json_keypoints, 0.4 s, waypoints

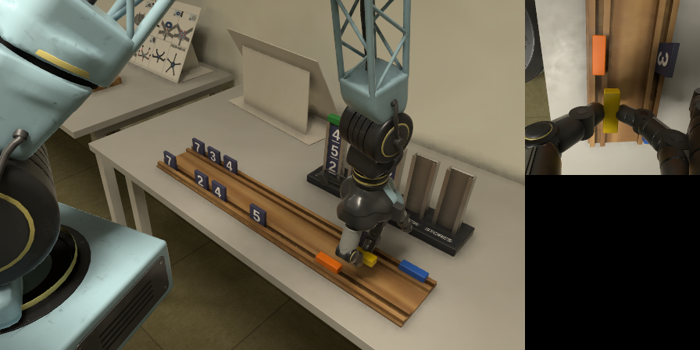R 514 -291 90, 11 -3 -99, 94 -31 12, 11, tips 0 -21 175, 30 104 173, 0 13 176, -30 108 171. Camera -118 -383 678, 74 36 -56, 43 -90 0
{"arm": {"points": [500.5, -286.9, 208.8, 499.4, -286.0, 87.8, 528.2, -295.6, 91.4], "thumb": [0.0, -20.7, 174.6], "index": [30.3, 103.9, 172.8], "middle": [0.0, 13.2, 176.0], "ring": [-30.3, 107.5, 170.5]}}

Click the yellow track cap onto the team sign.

{"arm": {"points": [566.8, -283.2, 280.3, 570.4, -283.8, 160.0, 589.2, -290.1, 162.2], "thumb": [0.0, 0.5, 165.3], "index": [30.3, 108.0, 169.8], "middle": [0.0, -17.5, 159.6], "ring": [-30.3, 98.9, 174.3]}}
